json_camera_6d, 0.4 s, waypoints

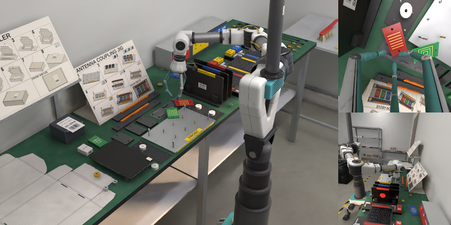R 34 -89 2554, -8 87 49, -62 34 -71, 40, tips 0 -35 199, 19 11 199, -20 11 199. Base. Camera 1368, 0 -84 -55
{"arm": {"position": [0.034, -0.089, 2.554], "rotation": [0.782, 0.363, -0.506, -0.617, 0.343, -0.708], "gripper": 0.040, "thumb": [0.000, -0.035, 0.199], "index": [0.019, 0.011, 0.199], "middle": [-0.020, 0.011, 0.199]}, "base": [0.000, 0.000, 0.000]}

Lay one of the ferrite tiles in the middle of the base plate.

{"arm": {"position": [0.034, -0.088, 2.554], "rotation": [0.781, 0.364, -0.508, -0.619, 0.342, -0.707], "gripper": 0.028, "thumb": [0.000, -0.026, 0.199], "index": [0.017, 0.010, 0.199], "middle": [-0.016, 0.010, 0.199]}, "base": [0.000, 0.000, 0.000]}
